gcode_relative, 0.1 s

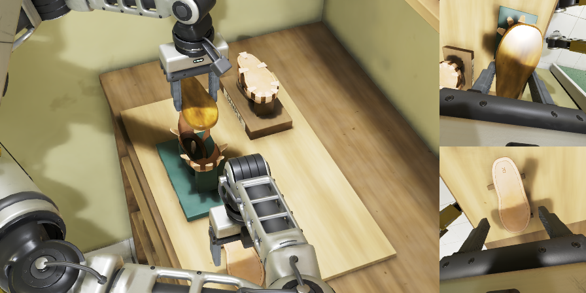R 382 -207 63, 0 1 -100, 92 -40 0, 88. L 460 13 229, -1 0 -100, -94 35 1, 56. Base. Camera -57 -660 1004, 44 52 -73, 76 -65 0

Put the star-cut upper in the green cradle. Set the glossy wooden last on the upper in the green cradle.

T1 G91 G1 X0.3 Y-0.3 Z-9.7
T2 G91 G1 X0.3 Y0.4 Z-13.7 A0.0 B0.0 C0.0 S46.5
